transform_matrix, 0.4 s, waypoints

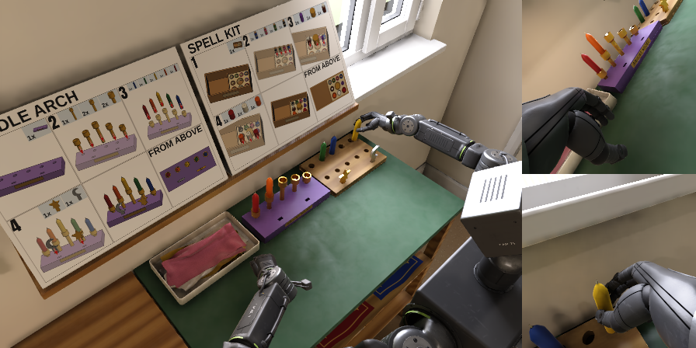R 694 -444 101, 53 62 -57, 76 -65 0, 15, tips 13 27 104, 19 54 105, 5 54 105, -8 35 47, -19 36 43. L 467 186 69, 15 -7 -99, -87 45 -17, 38, tips 13 -14 105, 18 -64 105, 3 -64 105, -10 -65 102, -23 -67 92. Base. Camera 19 597 1091, 53 -45 -72, -65 -76 0
right matrix: 0.372 0.759 0.534 0.694 0.437 -0.651 0.621 -0.444 0.819 0.003 -0.574 0.101; gripper: 0.015; thumb: 0.013 0.027 0.104; index: 0.019 0.054 0.105; middle: 0.005 0.054 0.105; ring: -0.008 0.035 0.047; little: -0.019 0.036 0.043
left matrix: -0.460 -0.875 0.151 0.467 -0.888 0.454 -0.075 0.186 -0.003 -0.168 -0.986 0.069; gripper: 0.038; thumb: 0.013 -0.014 0.105; index: 0.018 -0.064 0.105; middle: 0.003 -0.064 0.105; ring: -0.010 -0.065 0.102; little: -0.023 -0.067 0.092
base: 0.000 0.000 0.000

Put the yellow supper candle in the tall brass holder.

right matrix: 0.365 0.769 0.525 0.640 0.438 -0.639 0.632 -0.308 0.821 0.000 -0.570 0.157; gripper: 0.000; thumb: 0.014 0.039 0.100; index: 0.019 0.047 0.103; middle: 0.005 0.048 0.103; ring: -0.008 0.036 0.047; little: -0.018 0.035 0.043
left matrix: -0.460 -0.875 0.151 0.467 -0.888 0.454 -0.074 0.186 -0.003 -0.168 -0.986 0.069; middle: 0.003 -0.065 0.105; ring: -0.010 -0.064 0.102
